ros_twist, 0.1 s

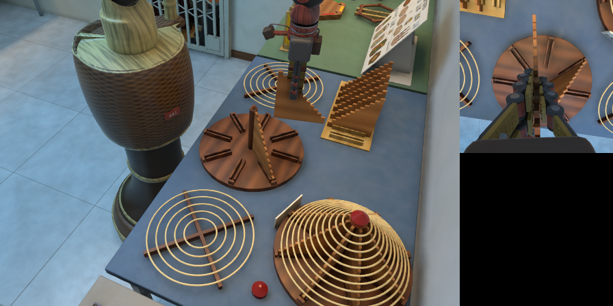R 538 189 246, 0 3 -100, 58 -81 -2, 5. Base. Camera 987 -455 825, -50 46 -73, 68 74 0

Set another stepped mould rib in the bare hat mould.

twist: {linear: {x: -0.003, y: -0.091, z: -0.162}, angular: {x: -0.02, y: 0.00, z: -0.51}}
gripper: {position: 0.000}
cmd_vel: {linear: {x: 0.000, y: 0.000}, angular: {z: 0.00}}
